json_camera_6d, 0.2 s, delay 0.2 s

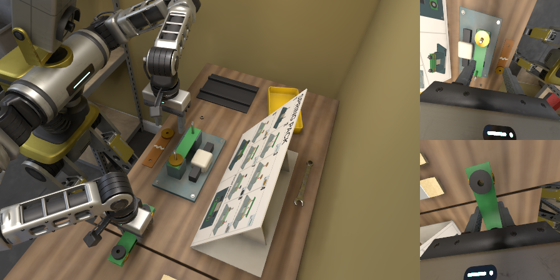R -192 232 787, -2 63 78, -92 -32 23, 35. L -110 -42 866, -2 63 77, -92 -32 23, 60. Base. Camera 823, 2 -63 -78
{"right": {"position": [-0.192, 0.232, 0.787], "rotation": [-0.398, 0.709, -0.583, -0.917, -0.324, 0.232], "gripper": 0.035}, "left": {"position": [-0.110, -0.042, 0.866], "rotation": [-0.392, 0.706, -0.589, -0.920, -0.315, 0.234], "gripper": 0.060}, "base": [0.000, 0.000, 0.000]}

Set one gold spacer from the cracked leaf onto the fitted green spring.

{"right": {"position": [-0.192, 0.231, 0.786], "rotation": [-0.397, 0.708, -0.584, -0.917, -0.323, 0.233], "gripper": 0.025}, "left": {"position": [-0.131, -0.064, 0.952], "rotation": [-0.392, 0.707, -0.588, -0.920, -0.318, 0.231], "gripper": 0.060}, "base": [0.000, 0.000, 0.000]}
